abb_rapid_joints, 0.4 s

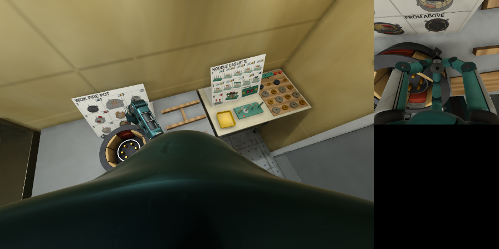R joints -33 20 77 26 -68 138, 449 290 135, -2 -1 -100, -32 -95 1, 21, tips 0 -19 151, 17 10 152, -16 9 151. Torso joints 839. Base. Camera 90 1 911, 41 -1 -91, -2 -100 0
MoveAbsJ [-32.5,20.3,77.4,26.2,-67.8,137.8], vmax, fine, tool0;
g_MoveTo 21.4;
Set_thumb [0.0,-18.9,151.2];
Set_index [17.2,9.9,151.7];
Set_middle [-15.8,9.1,151.3];
Set_torso [839.4];
Set_base [0.0,0.0,0.0];

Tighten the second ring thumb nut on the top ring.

MoveAbsJ [-36.2,17.3,82.2,8.2,-60.0,168.0], vmax, fine, tool0;
g_MoveTo 6.7;
Set_thumb [0.0,7.0,135.3];
Set_index [-17.1,-9.7,124.3];
Set_middle [15.8,-9.6,125.9];
